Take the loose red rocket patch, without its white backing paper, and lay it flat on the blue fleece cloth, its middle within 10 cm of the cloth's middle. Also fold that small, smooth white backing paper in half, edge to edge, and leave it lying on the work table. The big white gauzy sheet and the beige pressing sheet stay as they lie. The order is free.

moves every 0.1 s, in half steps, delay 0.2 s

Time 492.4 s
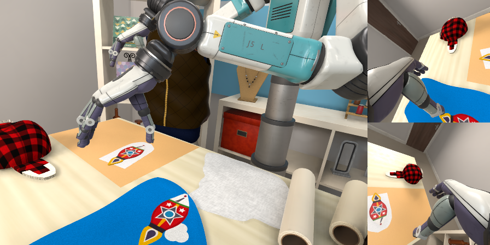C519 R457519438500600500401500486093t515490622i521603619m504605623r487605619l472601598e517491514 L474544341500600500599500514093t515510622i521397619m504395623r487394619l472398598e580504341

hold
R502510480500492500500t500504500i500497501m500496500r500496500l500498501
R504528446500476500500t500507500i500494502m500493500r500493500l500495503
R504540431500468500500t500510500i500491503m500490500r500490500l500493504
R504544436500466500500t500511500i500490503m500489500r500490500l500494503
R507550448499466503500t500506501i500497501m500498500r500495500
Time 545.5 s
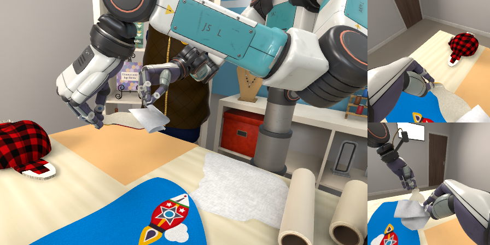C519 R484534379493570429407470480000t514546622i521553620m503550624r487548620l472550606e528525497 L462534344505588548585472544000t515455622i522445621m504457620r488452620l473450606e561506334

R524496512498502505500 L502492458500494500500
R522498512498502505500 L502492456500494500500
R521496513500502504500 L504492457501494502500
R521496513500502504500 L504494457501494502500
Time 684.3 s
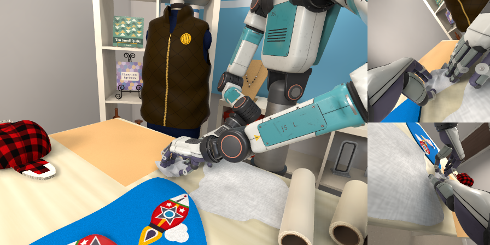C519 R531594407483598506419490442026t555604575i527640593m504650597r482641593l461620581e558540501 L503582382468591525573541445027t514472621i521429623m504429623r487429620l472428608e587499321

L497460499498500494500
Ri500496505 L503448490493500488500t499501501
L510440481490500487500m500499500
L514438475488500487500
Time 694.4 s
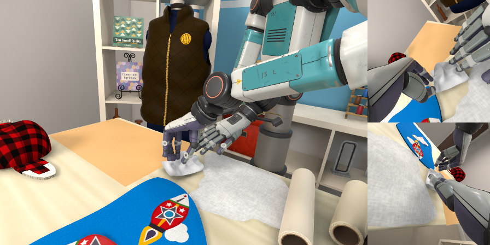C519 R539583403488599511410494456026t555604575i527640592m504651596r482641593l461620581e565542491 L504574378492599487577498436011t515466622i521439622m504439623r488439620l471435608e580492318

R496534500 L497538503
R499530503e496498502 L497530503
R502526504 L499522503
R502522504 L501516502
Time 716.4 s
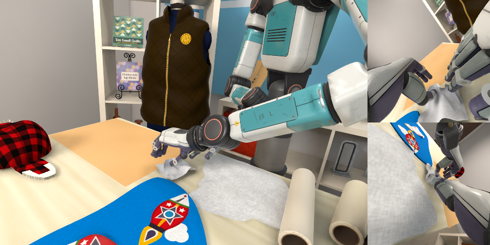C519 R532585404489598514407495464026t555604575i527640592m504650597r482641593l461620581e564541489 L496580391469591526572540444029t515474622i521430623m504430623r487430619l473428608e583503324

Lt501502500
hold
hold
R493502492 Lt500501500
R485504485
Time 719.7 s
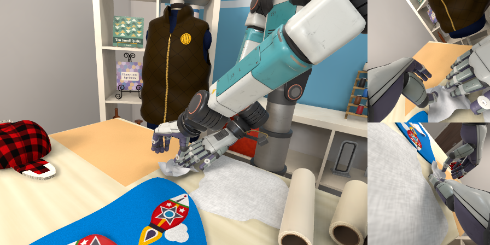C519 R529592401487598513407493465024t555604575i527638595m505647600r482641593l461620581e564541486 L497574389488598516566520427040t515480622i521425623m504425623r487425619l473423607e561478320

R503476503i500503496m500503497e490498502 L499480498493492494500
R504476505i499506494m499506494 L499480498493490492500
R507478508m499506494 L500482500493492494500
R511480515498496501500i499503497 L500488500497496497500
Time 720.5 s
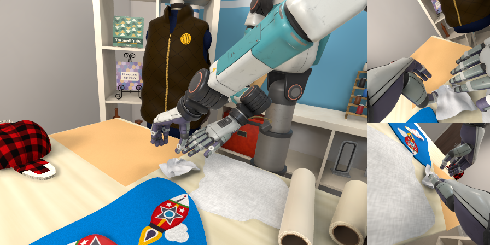C519 R532583406487598512409493460026t555604575i527640592m504650597r482641593l461620581e563541495 L497568388493599509574511433040t515480622i521425623m504425623r487425619l473423607e560473319

R525482567499490503500e500490580
R516488543499494503500
R506496515
hold
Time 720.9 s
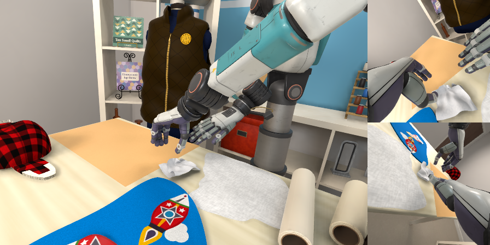C519 R537579419484598509412490454026t555604575i527641592m504650596r482641593l461620581e564540510 L497568388493599509573511433040t515480622i521425623m504425623r487425619l473423607e560473319

hold
R501504480503502497500 L513502499489502494500
R502508458504506494500 L524508496479502487500
R504510451504508494500 L526510494476504484500
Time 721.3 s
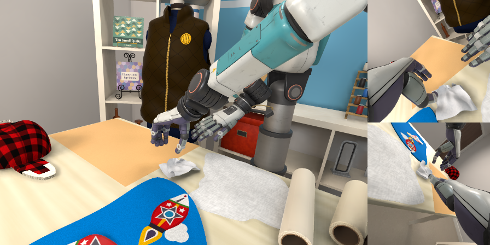C519 R537579419484598509412490454026t555604575i527641592m504650596r482641593l461620581e564540508 L498568388494600507573509433040t515480622i521425623m504425623r487425619l473423607e559472319

R504514451502506495500 L526510494476504484500
R501518450501508497500 L523508497477506486500e476494514
R500520448502510499500 L522512500479506487500e483506511
R498522453503508501500 L519514499479506487500e480510515
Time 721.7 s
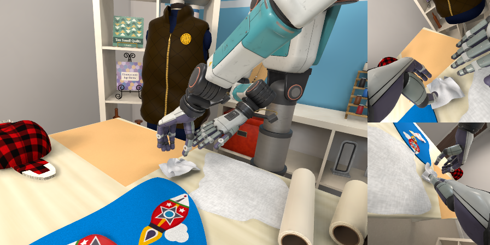C519 R538582409489599512409495458026t555604575i527641592m504650596r482641593l461620581e566542494 L504571386506599490571489431040t515480622i521425623m504425623r487425619l473423607e552468322

R496524465501508502500 L517514499479506485500e480512515
R496522480 L514514503479506487500e481518516
R498518490 L514514503480506489500e481518516
R498516496 L509508501488502492500e487512512
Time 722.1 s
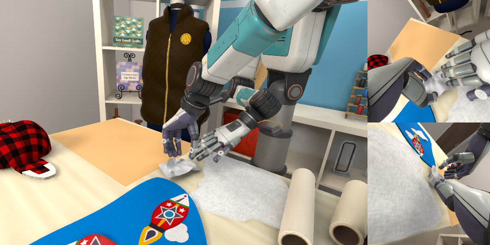C519 R538587400489598515407495464026t555604575i527641592m504650596r482641593l461620581e568542485 L508573386515595474566470431040t515480622i521425623m504425623r487425619l473423607e548471325

R497518499
R501522502
R503524503
R503514503m500500501
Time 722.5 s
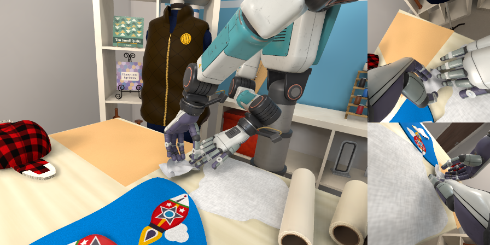C519 R537591399489598514407495464026t555604575i527641592m504650596r482641593l461620581e568542484 L510575386519592467563462432040t515480622i521425623m504425623r487425619l473423607e547472327

R501506502
hold
Rm500497503
Ri501499501m500497504 L500502500
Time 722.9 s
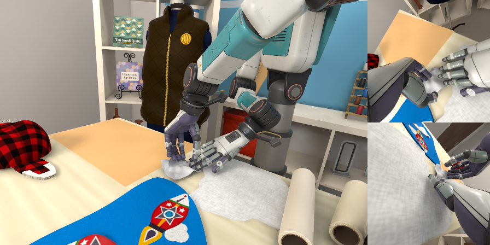C519 R537593399488598514407494464028t555604575i526642590m504652595r482641593l461620581e569542484 L510575386519592467563463432040t515480622i521425623m504425623r487425619l473423607e547472327

R501504502i501498501 L503510501
R501508502i501497502m500496504 L506520504
Ri501497503 L506520504
Ri501496504m500496505 L502516506
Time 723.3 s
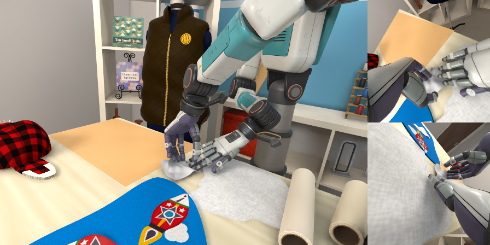C519 R537593399488598514407493464028t555604575i526641590m504652595r482641593l461620581e569542484 L510577386519592467563463432040t515480622i521425623m504425623r487425619l473423607e546474327

Ri501495506m500495506 L497510508
Ri501496505 L495506509
Ri501496505m501494507 L491504510
Ri501496505 L489502511
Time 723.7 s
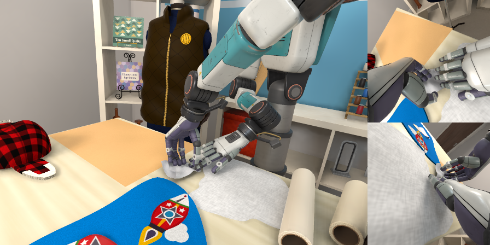C519 R537594399487598513407492464027t555604575i526641590m504651595r482641593l461620581e569542484 L510580387519592467563463432040t515480622i521425623m504425623r487425619l473423607e545476329

Ri501495506 L488502513
Rm501494507 L488502513
Ri501496506 L486502512
Rm501494507 L484500513r500498500
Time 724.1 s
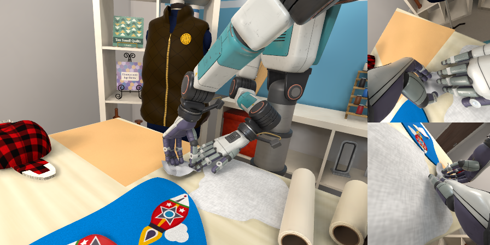C519 R537593398487598513407492464027t555604575i526640591m504651596r482641593l461620581e569542484 L508581389519592467563462432039t515480622i521426623m504425623r487426619l473423607e543477331

L490500508i501498500
Rm501494507
Ri502497504 L500500500i500499500r500497501
hold
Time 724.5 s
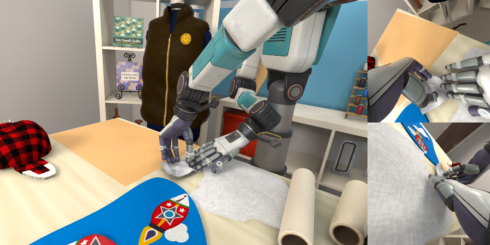C519 R537593398487598513407492464026t555604575i527640592m504650596r482641593l461620581e569542484 L505581392519592467563463432040t515480622i521426623m504425623r488426619l473423607e541477333

Ri502497503 Lr500497501
L497500503
Rm501494507 L492498506
Ri502497503 L490496506
Ri502497503m502494507 L492496506r499498500
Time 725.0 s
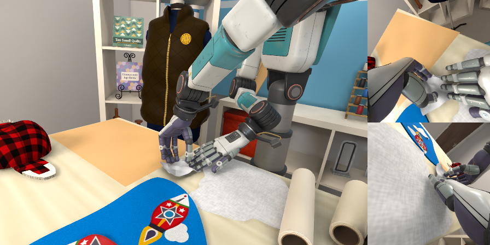C519 R537593398486598513407492464026t555604575i527640592m504650597r482641593l461620581e569542484 L505581392519592467563463432040t515480622i521425623m504425623r488424620l473423607e541477333

Ri502497502 L492494506r500500499
L491490504r500501499
Ri501496503 L491486504
Ri501496504m501493507 L493484503r500501500
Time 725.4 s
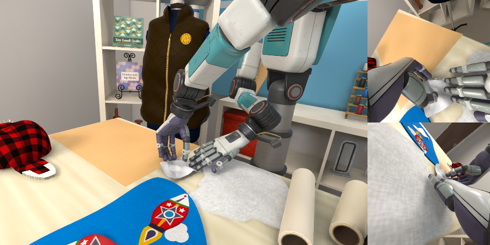C519 R537593399486598513407492464026t555604575i527640592m505650596r482641593l461620581e569542484 L503579393519592467563463432040t515480622i521425623m504425623r487423619l473423607e539477334

hold
hold
Ri501497505
L500498500
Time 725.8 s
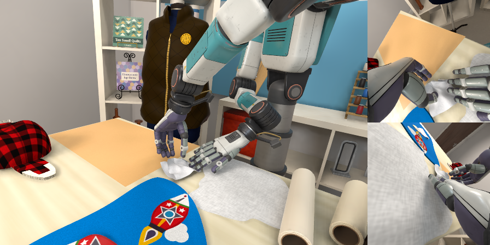C519 R537593398486598513407492464026t555604575i527639592m504650596r482641593l461620581e569542484 L502577394519592467563463432040t515480622i521425623m504425623r488424619l473423607e539475334

Ri500496505
Rm502493507
L499498498t500502500i500498500m500497500r500498500l500497500
R502500504e491500499 L500484494503498503500t500506500i500494500m500494500r500494500l500494499
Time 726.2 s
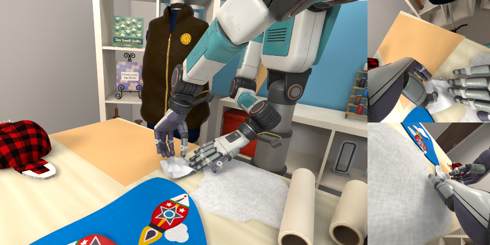C519 R537593398486598513407492464026t555604575i527640592m504649597r482641593l461620581e569542484 L502577394519592467563463432040t515480622i521425623m504425623r488424619l473423607e539475334

R503492503m502494507 L502468488507496506500t500507500i500493500m500493500r500493500l500493499
R503486503m502494507 L501462487507494508500
R503482503i499499501m501496505 L500464485507492508500t501502500i500499500m500498500r500498500l500498500e528482473
R502478504i499502498m501499501 L498468484509492507500t501504500i500497500m500497500r500496500l500497499e530480473
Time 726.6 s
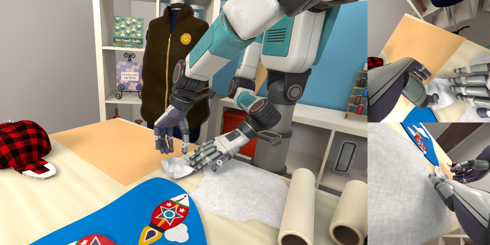C519 R537592399487598514407493464023t555604575i528637596m505646601r482641593l461620581e568542484 L502572392517594470566467432052t514486622i521419623m504419623r488418619l473417606e541474331

R500476504i500504496m499505495 L497472482511490506500t500507500i500493500m500493500r500493500l500494498e532486474
R503474507m499506493 L496474480511490506500t500510500i500490499m500490500r500490500l499492497e533490476
R505474511i500502498 L495476478511490506500t500511500i500490498m500489500r500490500l500492497e532490478
R505474522499494503500m499503497 L492478480511490506500t500509500i500492498m500491500r500491500l499493497
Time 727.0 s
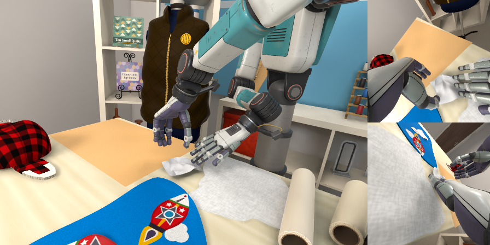C519 R538587400489598514407495464024t555604575i527639594m505646601r482641593l461620581e568542485 L501566389514597479572475435063t515491622i521413623m504414623r487413619l473412605e548470325

R505474534497488503500i500501499 L491480478511490506500t500506500m500494500l500495498
R504474552496486506500 L490480476511490506500
R502474568496486506500i500501499e486494588 L490482476509490507500
R503474585496488506500m500500499e484486604 L488486475509490507500
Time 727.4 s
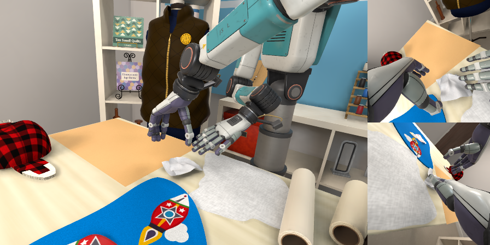C519 R539581407485598511410491458026t555604575i527641592m504650597r482641593l461620581e566542496 L499561383510599489578486440083t515502622i521404621m504403623r487403619l472404601e557467319

R501474588496488506500m500499500e489478604 L486488476510492504500
R501484556497492503500e495484567 L491492484506494504500
hold
R500500500 L502502499500500500500
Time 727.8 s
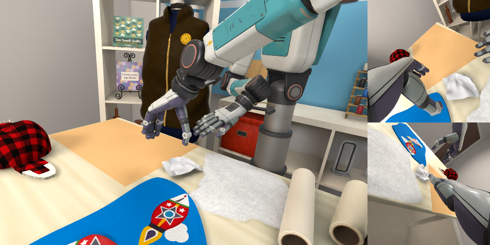C519 R539576423481598507414486450026t555604575i527641591m504649597r482641593l461620581e564538515 L496558379506600496583493444084t515502622i521403621m504403623r487402619l472404601e562467317

L500500500
Rm500500501
R500496500 L500496500t500502500i500498499m500498500r500498500l500499499
R495482498498502505500m500501500 L502480488504494505500t500505500i500495498m500495500r500497500l500496498
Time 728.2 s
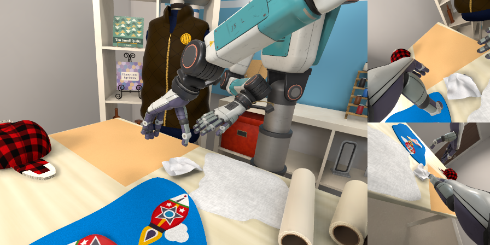C519 R538576424481598507414486450026t555604575i527641591m504649597r482641593l461620581e564538516 L496558379506600496583493444084t515502622i521403621m504403623r487402619l472404601e563467317

R488468498495502509500 L502460478506488510500t500507500i500493498m500493500r500493500l500495497
R488462498494504511500 L502454473507486512500t500506500r500494500
R487462501492504512500 L500456474507486512500
R487462499494502511500 L498460473507488512500
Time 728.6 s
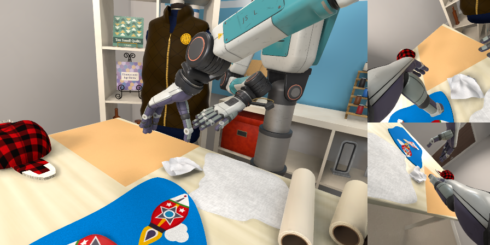C519 R536570423475597504414480453027t555604575i527641591m504650597r482641593l461620581e564538516 L496551375500600500587500450093t515509622i521397619m504396623r487396619l472399599e570465314

R487462499494502511500e489496500 L495464472506488510500
R487462499493504509500e488496498 L495468472506486510500
R487464499493504509500e493498499 L493472473505486511500
R494478500 L496482484503492507500
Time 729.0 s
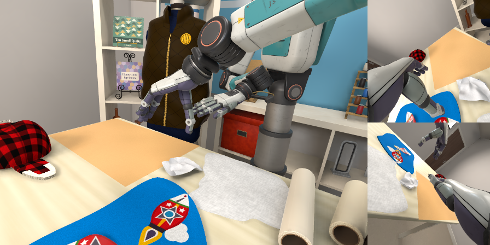C519 R533561423468595499415471456027t555604575i527641591m504650597r482641593l461620581e562538516 L495543369491599504591510459093t515510622i521396619m504395623r487395619l472398598e580464311

R500492500499500503500 L500494496
hold
hold
hold
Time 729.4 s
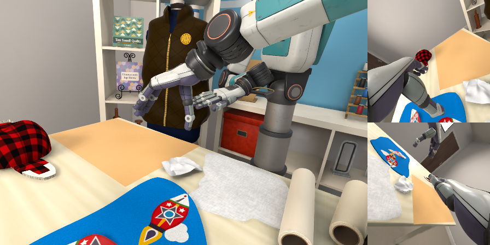C519 R532558422465594498416468457027t555604575i527641591m504650597r482641593l461620581e562538516 L494541367487599505592514463093t515510622i521396619m504395623r487395619l472398598e583463311

hold
hold
hold
hold
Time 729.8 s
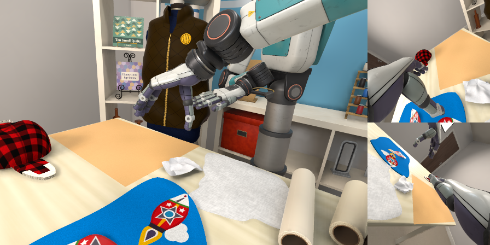C519 R532559422465594498416468457027t555604575i527641591m504650597r482641593l461620581e562538516 L494541367488599505592514462093t515510622i521396619m504395623r487395619l472398598e583463311

hold
hold
hold
hold
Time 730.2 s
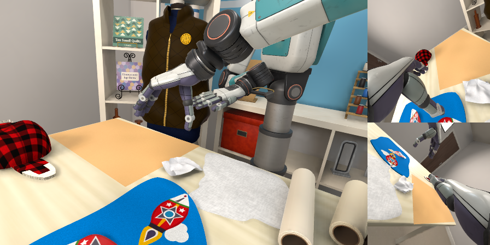C519 R532559422465594498416468457027t555604575i527641591m504650597r482641593l461620581e562538516 L494541367488599505592514462093t515510622i521396619m504395623r487395619l472398598e583463311

done
